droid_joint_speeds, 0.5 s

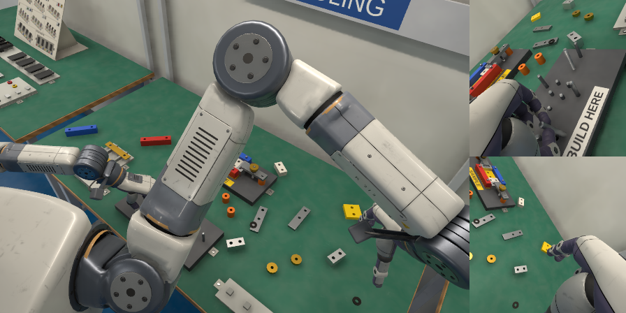R joints 143 19 76 109 -107 -93 -131, 192 -595 325, 0 0 -100, 100 0 0, 96, tips 15 -12 123, 23 106 124, 6 106 125, -10 40 66, -21 39 60. L joints 65 28 -87 114 62 -47 20, 388 -85 52, -13 -15 -98, -34 94 -10, 0, tips 18 -36 106, 19 -55 107, 7 -44 63, -10 -43 56, -22 -42 51. Torso joints 665. Base. Camera -131 -368 832, 71 6 -70, 13 -99 4

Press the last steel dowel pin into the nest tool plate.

[0.00, 0.00, 0.00, 0.00, 0.00, 0.00, 0.00, 0.00, 0.000, 0.000, 0.000, 0.000, 0.000, 0.000, 0.000, 0.000, 0.000, 0.000, 0.000, 0.000, 0.000, 0.000, 0.000, 0.03, 0.00, 0.02, 0.03, 0.03, -0.03, 0.02, 1.00, 0.000, 0.000, 0.000, 0.000, 0.000, 0.000, 0.000, 0.000, 0.000, 0.000, 0.000, 0.000, 0.000, 0.000, 0.000, 0.000, 0.000, 0.000, 0.000]
